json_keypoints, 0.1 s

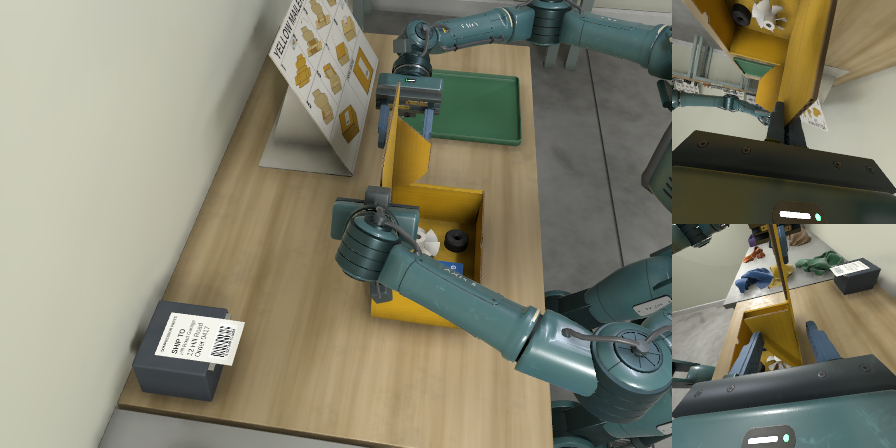R 547 -27 186, -1 94 -35, 100 1 0, 60. L 562 162 219, 1 -87 -50, 100 1 0, 3. Base. Camera 504 871 909, 12 -69 -72, -99 -17 0
{"right": {"points": [548.2, -139.5, 227.8, 507.0, -27.5, 186.0, 586.9, -26.4, 186.3]}, "left": {"points": [560.8, 266.2, 278.2, 573.2, 162.1, 218.8, 550.5, 161.9, 218.8]}, "base": [0.0, 0.0, 0.000]}

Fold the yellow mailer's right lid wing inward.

{"right": {"points": [550.8, -123.1, 227.5, 520.3, -10.9, 185.8, 578.7, -10.2, 186.0]}, "left": {"points": [559.8, 265.3, 278.3, 572.4, 161.1, 219.2, 552.2, 160.7, 219.0]}}
